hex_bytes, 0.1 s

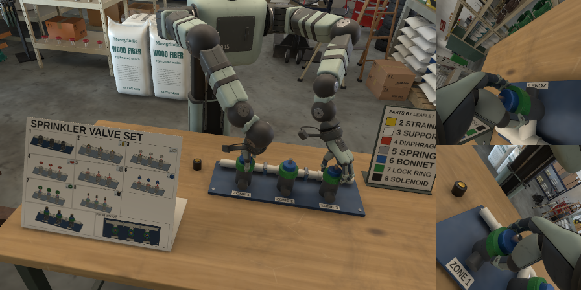R 115 614 761, -1 100 1, 3 -1 100, 52, tips 13 11 104, 20 76 105, 5 75 105, -8 34 50. L 379 615 719, -1 100 -1, -63 1 78, 53, tips 13 -5 104, 20 -69 105, 5 -70 105, -8 -36 47. Base. Camera 707, 3 58 81, 100 -4 0

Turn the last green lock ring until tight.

80C80A8007FB7FEA918A27F57D680080181C8007F880E80080080D7F080980F7FF7F080BA8E884800800800800800800800800800800800800800800800
